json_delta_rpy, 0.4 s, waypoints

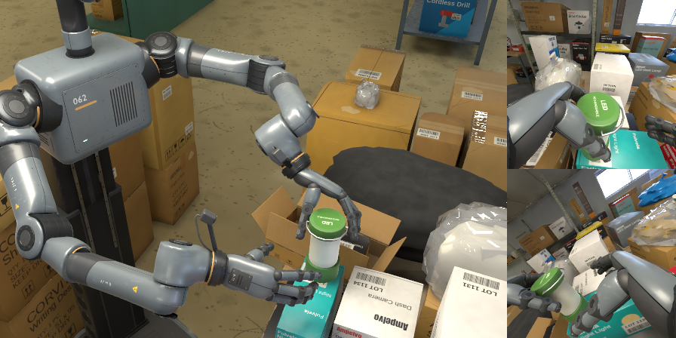R 751 -27 1292, 7 92 -38, 100 -8 1, 96, tips 17 -13 122, 29 106 123, 6 107 124, -18 107 121. L 757 81 1302, 42 -45 -79, -74 -67 -1, 90, tips 17 7 124, 28 -100 125, 6 -100 124, -17 -100 121. Camera 1165 -585 2030, -54 59 -60, 73 68 1

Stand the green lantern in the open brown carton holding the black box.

{"right": {"position": {"x": -0.4, "y": -5.0, "z": 0.2}, "rotation": {"roll": 0.0, "pitch": 0.0, "yaw": 0.1}, "thumb": {"thumb_x": -0.3, "thumb_y": 0.5, "thumb_z": 0.4}, "index": {"index_x": -0.4, "index_y": -0.7, "index_z": -0.2}, "middle": {"middle_x": 0.0, "middle_y": -0.8, "middle_z": 0.2}, "ring": {"ring_x": 0.1, "ring_y": 0.0, "ring_z": 0.0}}, "left": {"position": {"x": -0.5, "y": -0.3, "z": 0.5}, "thumb": {"thumb_x": 0.1, "thumb_y": -0.7, "thumb_z": 0.1}, "index": {"index_x": 0.1, "index_y": -0.1, "index_z": 0.0}, "middle": {"middle_x": 0.0, "middle_y": -0.7, "middle_z": 0.2}, "ring": {"ring_x": -0.4, "ring_y": -0.2, "ring_z": 0.0}}}
